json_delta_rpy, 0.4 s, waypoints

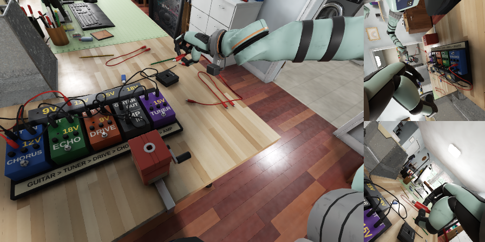R 587 -233 231, 44 22 -87, 81 33 49, 1, tips 15 30 90, 16 50 91, 5 38 53. L 498 426 300, 73 -23 -64, 29 96 -1, 20, tips 13 -17 91, 14 -62 92, 5 -37 62. Base. Head -24 38. Camera 190 -35 482, 55 -33 -77, -40 -91 10

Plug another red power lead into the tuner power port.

{"right": {"position": {"x": 5.7, "y": 29.1, "z": 4.6}, "rotation": {"roll": -17.2, "pitch": -11.3, "yaw": 21.2}, "grip": 0.00, "thumb": {"thumb_x": 0.8, "thumb_y": 4.8, "thumb_z": -2.0}, "index": {"index_x": 0.7, "index_y": -4.0, "index_z": -2.1}, "middle": {"middle_x": 0.0, "middle_y": 0.0, "middle_z": -0.1}}, "left": {"position": {"x": -0.2, "y": -0.3, "z": 0.1}, "rotation": {"roll": -0.1, "pitch": 0.0, "yaw": 0.0}, "grip": 0.24, "thumb": {"thumb_x": -0.2, "thumb_y": 0.2, "thumb_z": 0.0}, "middle": {"middle_x": 0.0, "middle_y": 0.0, "middle_z": 0.1}}, "base": {"forward": 0.1, "left": 0.1, "turn_left": 0.0}}
